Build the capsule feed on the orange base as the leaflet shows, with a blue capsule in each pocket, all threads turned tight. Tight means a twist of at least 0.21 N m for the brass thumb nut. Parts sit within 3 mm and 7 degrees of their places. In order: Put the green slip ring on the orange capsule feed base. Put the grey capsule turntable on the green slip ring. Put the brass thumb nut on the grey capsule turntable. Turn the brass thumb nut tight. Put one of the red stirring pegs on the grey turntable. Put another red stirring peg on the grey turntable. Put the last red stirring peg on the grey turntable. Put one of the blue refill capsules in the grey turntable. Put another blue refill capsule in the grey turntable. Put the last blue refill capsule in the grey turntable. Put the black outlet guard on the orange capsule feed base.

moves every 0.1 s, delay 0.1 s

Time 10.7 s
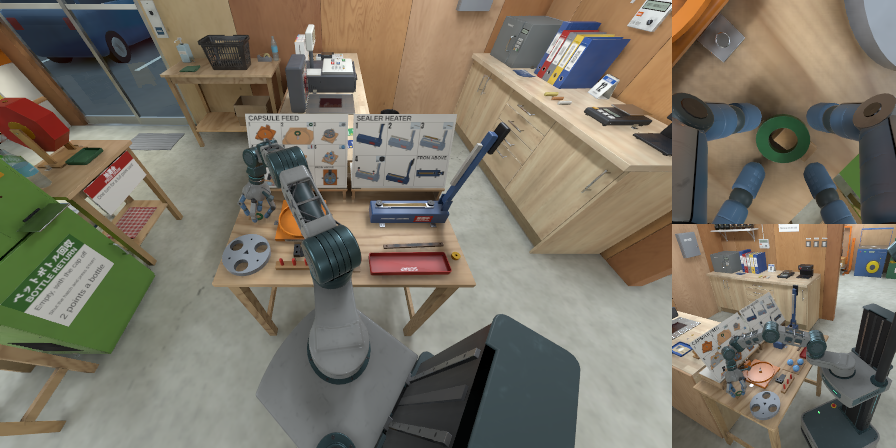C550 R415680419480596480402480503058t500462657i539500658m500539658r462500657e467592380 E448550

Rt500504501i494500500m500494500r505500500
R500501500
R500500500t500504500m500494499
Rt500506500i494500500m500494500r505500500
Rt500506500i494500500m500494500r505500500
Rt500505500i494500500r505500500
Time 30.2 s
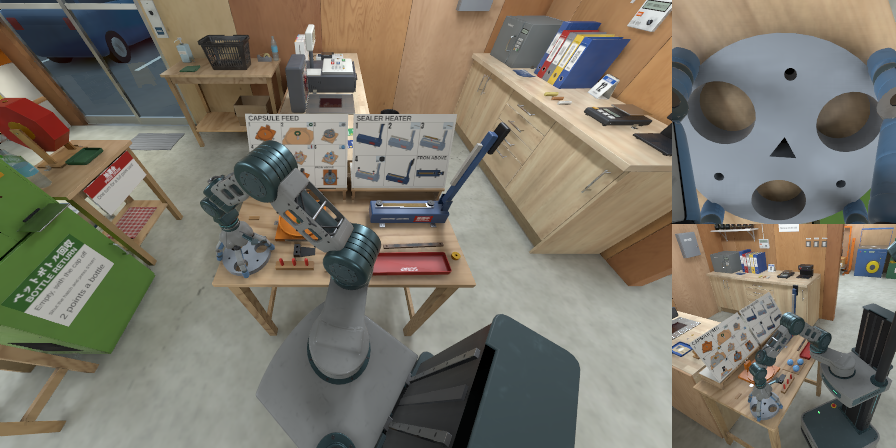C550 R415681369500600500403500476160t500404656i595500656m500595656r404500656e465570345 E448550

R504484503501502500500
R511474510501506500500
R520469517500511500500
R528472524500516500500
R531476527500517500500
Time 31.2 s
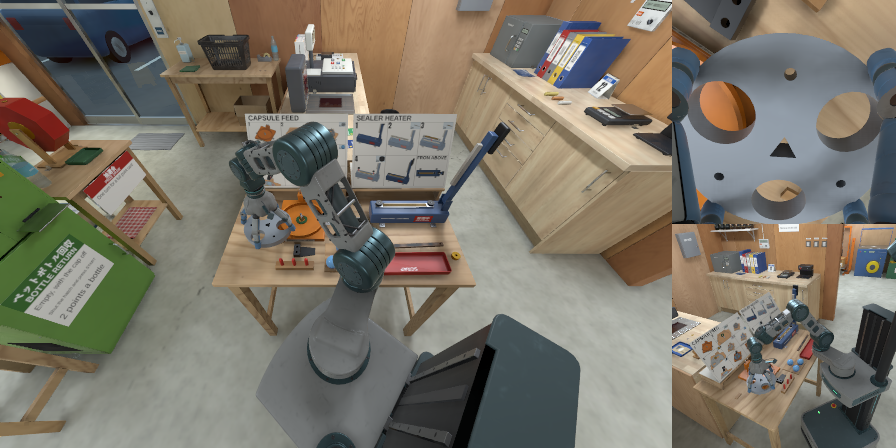C550 R438661388500600500402500520160t500404656i595500656m500595656r404500656e485562347 E448550

R532491527500518500500
R532494527500518500500
R532497527500517500500
R531500526500517500500
R529502524500516500500
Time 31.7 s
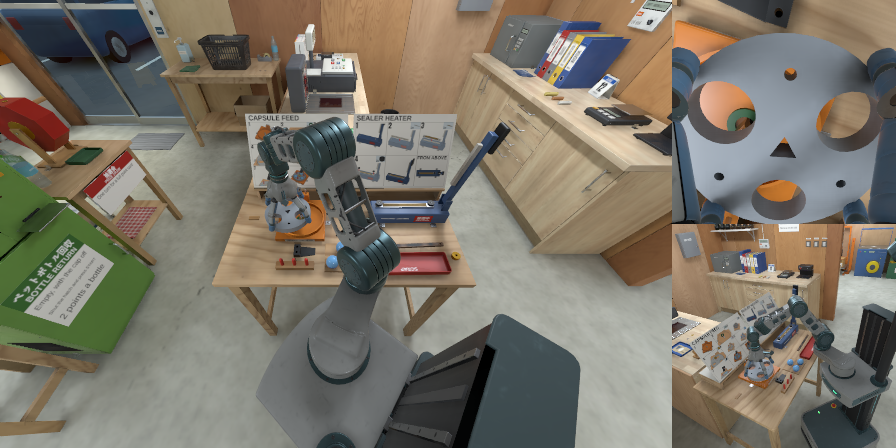C550 R455658403500600500414500551160t500404656i595500656m500595656r404500656e494561351 E448550

R523507519501513499500
R514513512501508499500
R506512506
R502506502500501500500t500515505m501475507r526500508
hold
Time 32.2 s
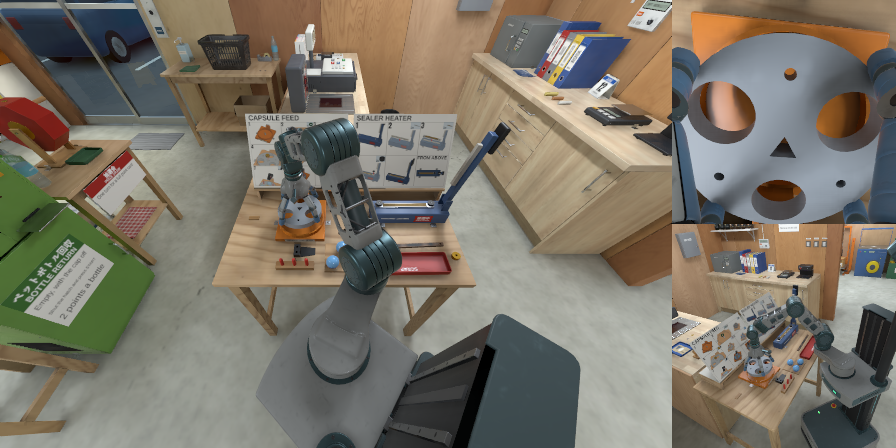C550 R464663410500600500423500564160t500404656i595500656m500595656r404500656e497563356 E448550

hold
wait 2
R500500499
R500503499m501475507
R500506500m501475507
R500508500m501475507e500506503
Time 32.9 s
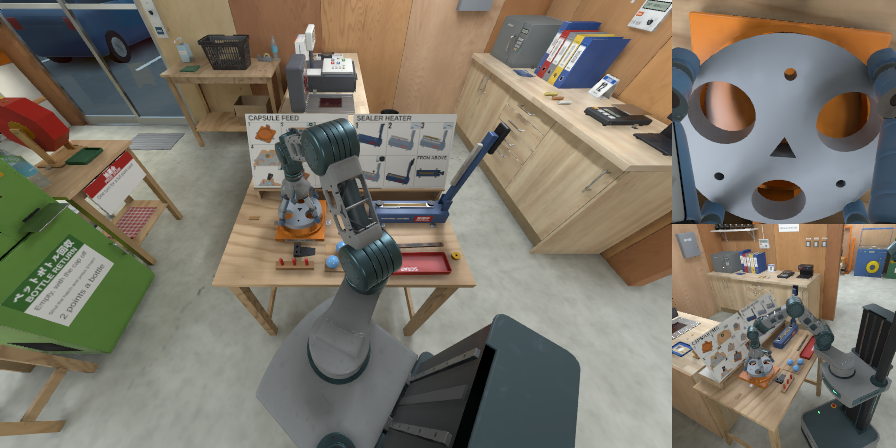C550 R464664410500600500424500564160t500404656i595500656m500595656r404500656e497563356 E448550

R500509500m501475507
R500510500t501514505m501475507
R500510500m502475507
R500510499m502475507
R501509500m502475507
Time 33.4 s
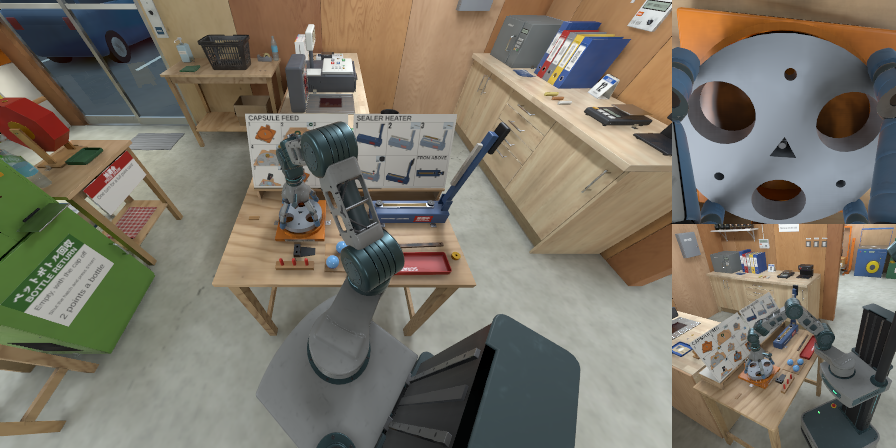C550 R464670410500600500423500564160t500404656i595500656m500595656r404500656e496566358 E448550

R500509500i472501508m502475507
R500507500i472501508m502475507
R500504500i472501508m502475507r527501507
R500501500t501514505m502475507r527501507
Rt501514505i472501507m502475507r527501507
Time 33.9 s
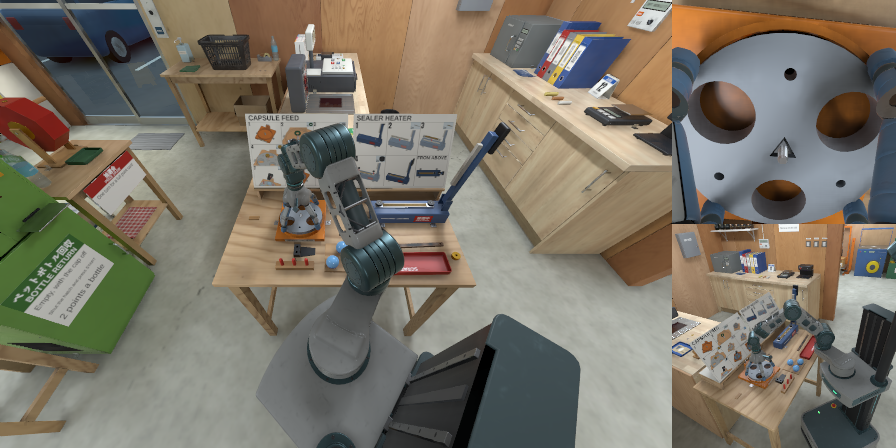C550 R464674410500600500423500564160t500404656i595500656m500595656r404500656e495568360 E448550

Rm502475507r526501507
Rt501514505i472501508m502475507
R500501500t501510504i480501506m501481506r520501506
Rt500503502i493500503m500494503r506500503
R500500500t500499499i501500499m500501500r499500499
Rt500497498i503500498m500503499r497500498
Rt500495497i505500497m500504498r495500497
Rt500492495i508500495m500510493r492500495
Rt500495497i506500496m500508494r495500497
Rm500504497
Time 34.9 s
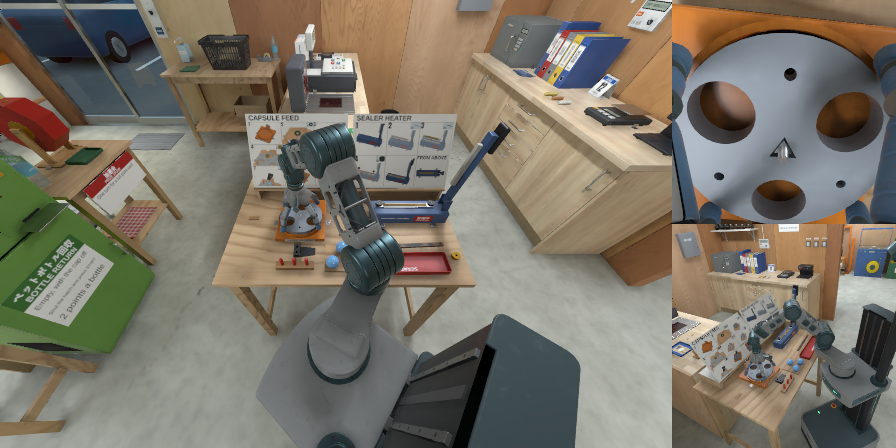C550 R464674410500600500423500564160t500398652i601500653m500601654r399500653e495568360 E448550

R500498500
R500491500
R500483500
R500480499
R500482499
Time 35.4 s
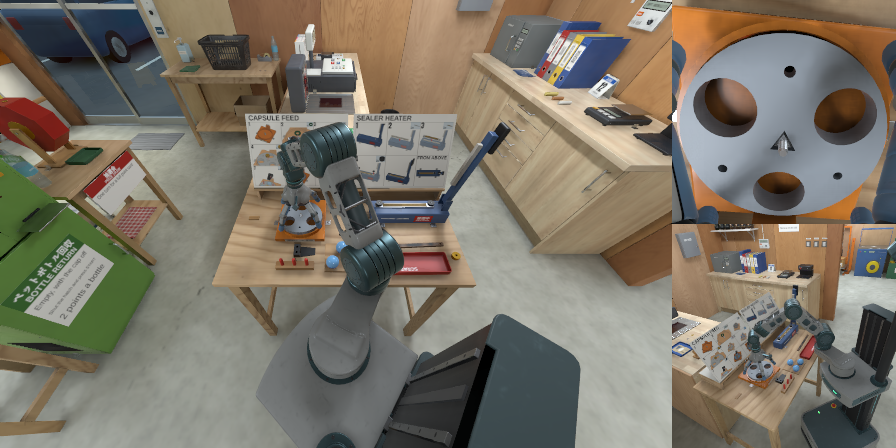C550 R464671410500600500424500564160t500395651i605500650m500605650r396500651e496566358 E448550

R500489500
hold
hold
hold
R511494497t500512507i490500507m500489507r511500507
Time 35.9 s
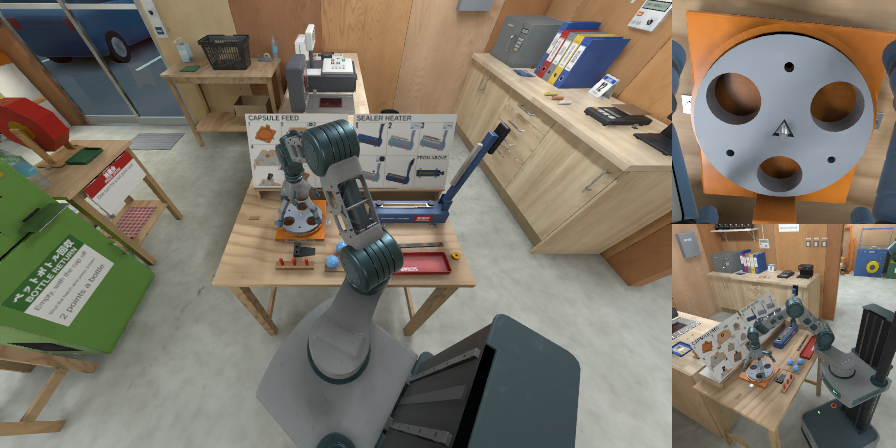C550 R464666410500600500424500564160t500395651i605500650m500605650r396500651e497564357 E448550

R524488493
R538484489t500511505i489500506m500488506r511500505
R546484487t500511502i486500503m500487503r513500502
R551484486t500513500i486500501m500488501r512500500
R552485485t500512500i488500500m500488500r512500500
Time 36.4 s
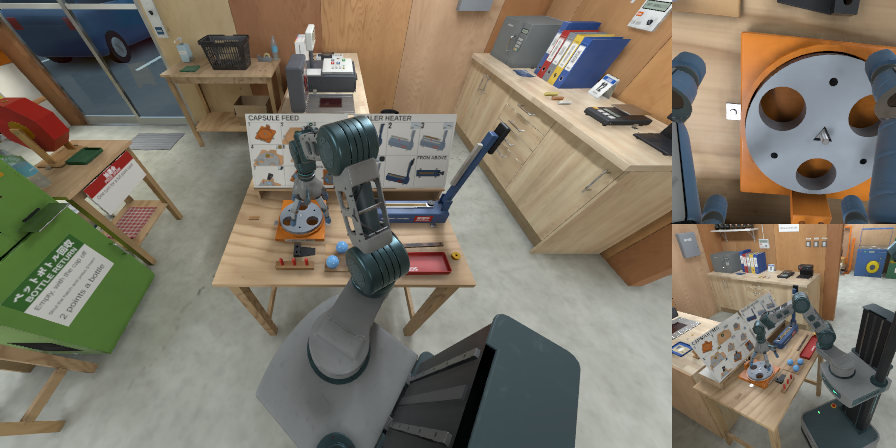C550 R478660406500600500423500564160t500410658i592500658m500591658r409500658e507559350 E448550

R552487485t500511499i490500499m500490499r511500499e534491475
R552488485t500511500i489500500m500489500r512500500
R553488485t500512500i489500500m500489500r512500500
R553489485t500512500i488500500m500488500r512500500
R553491485t500512500i489500500m500489500r512500500
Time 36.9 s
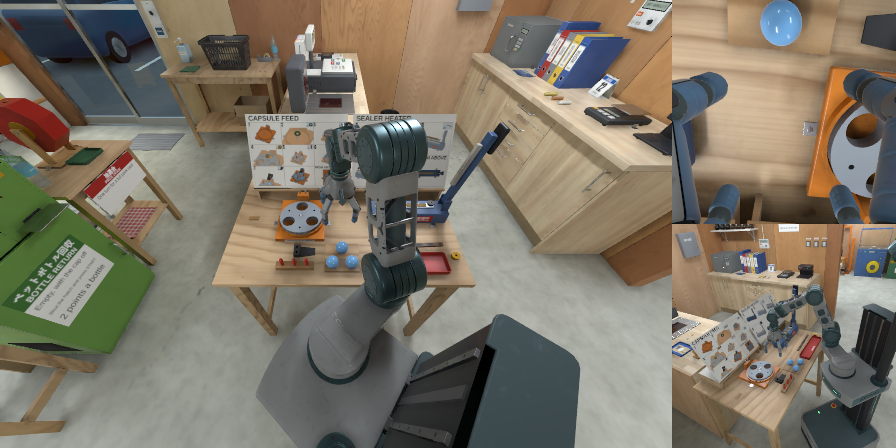C550 R506653397500600500423500564125t500430658i573500658m500574658r428500657e524554336 E448550

R554494485500501500500t500512500i489500500m500489500r512500500
R553499485t500512500i489500500m500489500r512500500
R553503485t500512500i489500500m500489500r512500500
R553506486t500512500i488500500m500488500r512500500
R553508485t500512500i488500500m500488500r512500500
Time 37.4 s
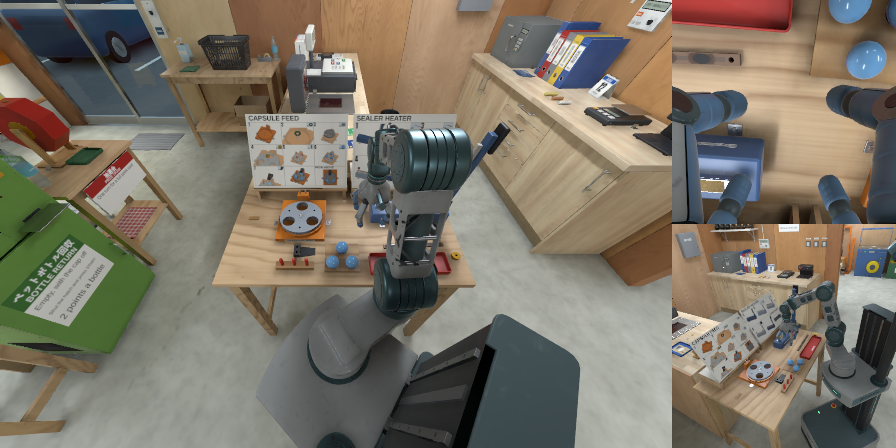C550 R534651389499600501424499565089t500449658i557500658m500557658r445500658e536551325 E448550

R553510485t500512500i488500500m500488500r512500500
R553510485t500511500i487500500m500487500r512500500e521505493
R553511485t500505500i487500500m500487500r512500500e522506495
R553511485t500504500i494500500m500493500r505500500e521506497
R552512486i494500500m500494500r504500500e522507499
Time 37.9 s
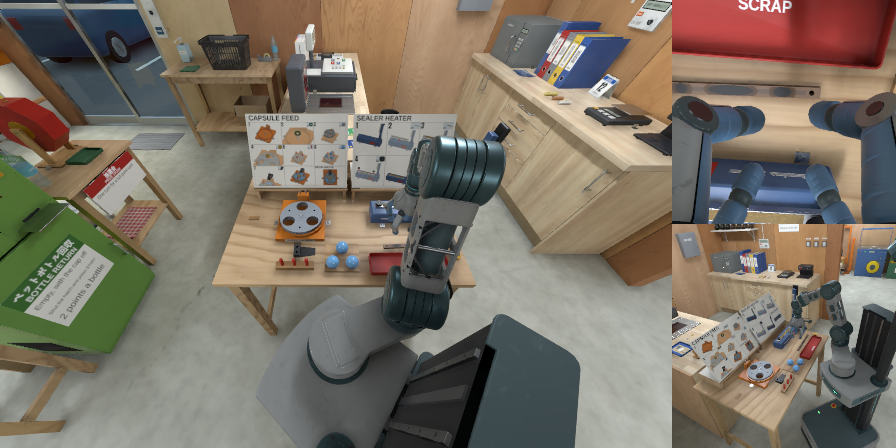C550 R563656381499600500424499565054t500466658i539500658m500539658r463500658e547553322 E448550

R552513485t500504499i496500499m500496499r504500499e523509499
R552514485t500506498i491500497m500491497r509500497e524510500
R551515485t500499500i498500500m500498500r501500500
R551516485
R551516485
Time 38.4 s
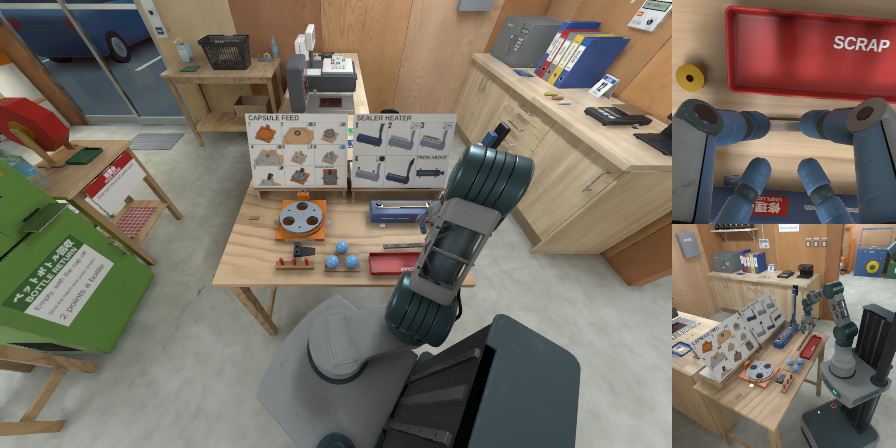C550 R590663373499600500424499565040t500471656i530500656m500530656r471500656e560558322 E448550

R549517487
R544518488
R530520491
R516520496
R505513499
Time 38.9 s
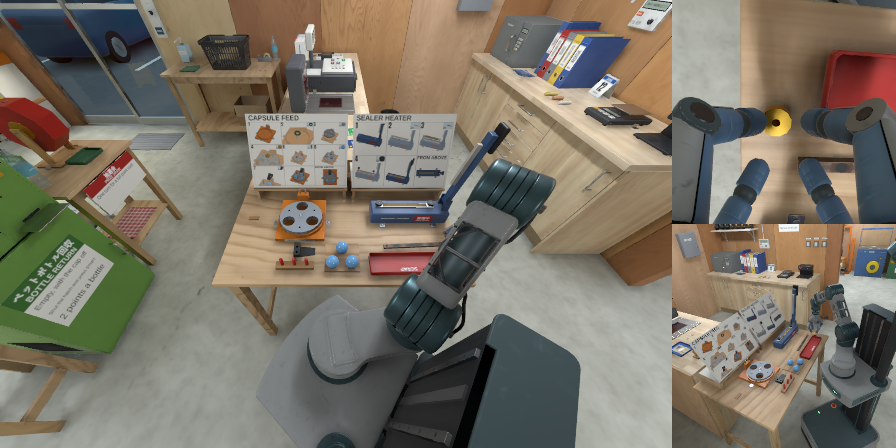C550 R614673366499600500424499565046t500467657i532500658m500532658r468500657e573566323 E448550

hold
hold
hold
hold
hold
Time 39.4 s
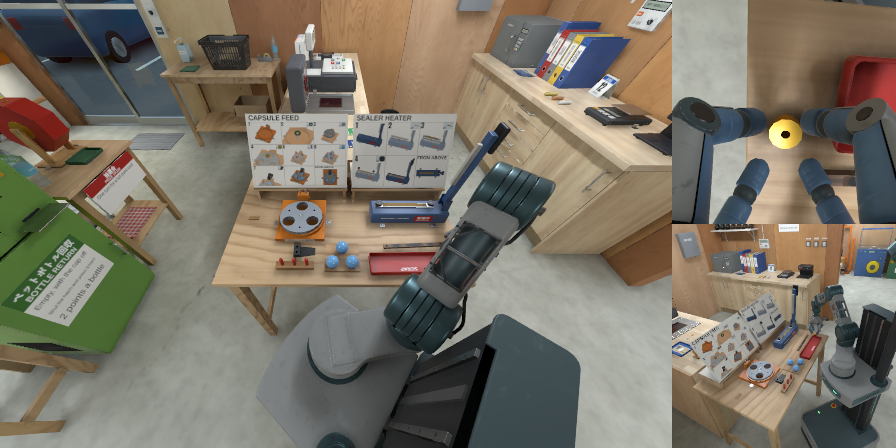C550 R615676366500600500424500565046t500467657i532500658m500532658r468500657e575568324 E448550

R499501500
R499504499
R499510499
R500514500
R500512500
R500507500
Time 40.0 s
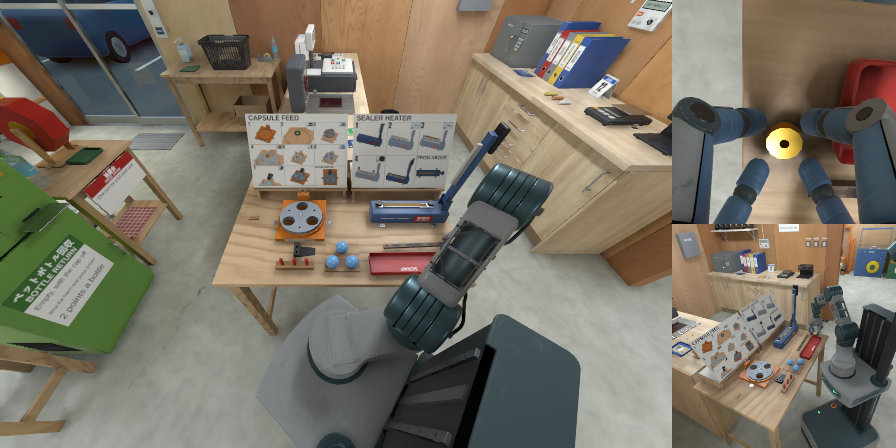C550 R615681365500600500424500565046t500467657i532500658m500532658r468500657e576569325 E448550

R499503500
hold
R500500500
hold
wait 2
Rt500505500i494500500m500494500r505500500
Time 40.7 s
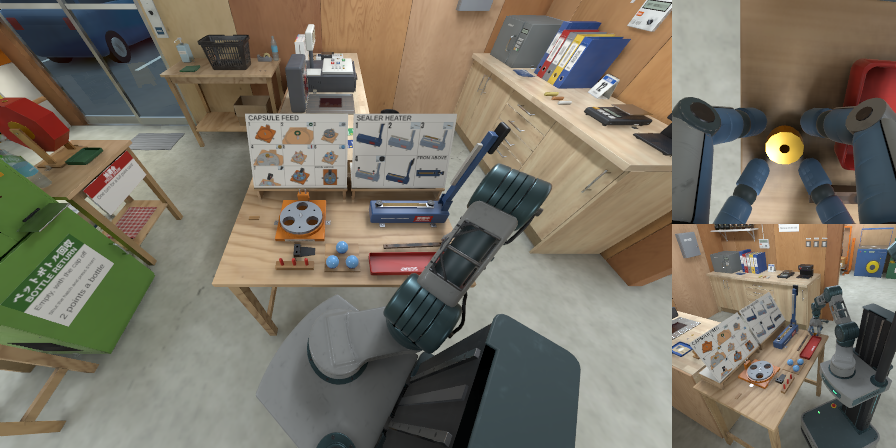C550 R615682365500600500424500565046t500467657i532500658m500532658r468500657e576570326 E448550

hold
Rt500505500i494500500m500494500r505500500
Rt500505500i494500500m500494500r505500500
Rt500505500i494500500m500494500r505500500
Rt500505500i497500500m500494500r505500500
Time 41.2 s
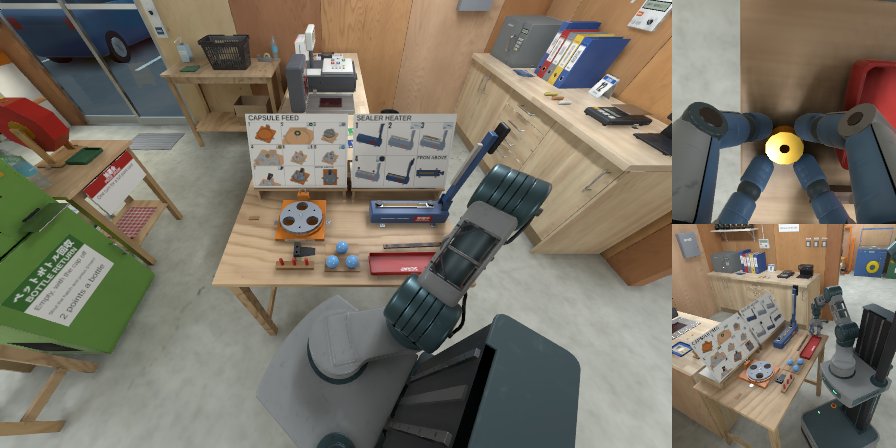C550 R615682365500600500424500565031t500474657i525500658m500525658r474500657e576570326 E448550

Rt500501500i500500499m500499499r505500500
Rt500503498i493500497m500494497r505500498
Rt500507496i486500494m500487494r510500495
Rt500509496i484500493m500485493r512500494
Ri486500494r512500494
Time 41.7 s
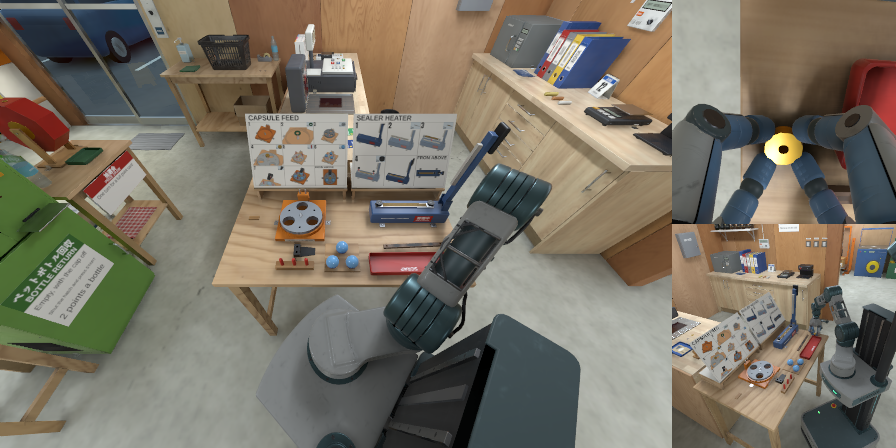C550 R615682365500600500424500565027t500477657i523500657m500523658r477500657e576570326 E448550

hold
R498493500
R496482501500499500500
R487473504500496500500e487487491
R473471508500491500500
